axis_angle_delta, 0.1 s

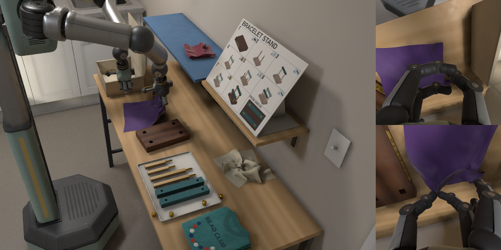R 566 -105 113, 14 23 -96, -3 97 23, 1, tips 0 -12 145, 23 77 145, 0 7 146, -23 77 145. L 429 75 110, 11 10 -99, 34 93 13, 26, tips 0 23 145, 23 18 115, 0 -21 147, -23 19 115. Base. Camera 81 -1495 1113, 33 72 -61, 92 -39 3

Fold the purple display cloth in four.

right position: 0.0 0.0 0.0; gripper: 0.0; thumb: 0.0 0.7 -0.3; index: 0.0 0.0 0.0; middle: 0.0 -0.9 -0.4; ring: 0.0 0.0 0.0
left position: -1.3 0.2 -0.5; rotation: -0.34 -0.02 0.94 7.3; thumb: 0.0 0.0 -0.1; index: 0.0 0.0 0.0; middle: 0.0 0.0 0.0; ring: 0.0 0.0 0.0
base: 0.0 0.0 0.0
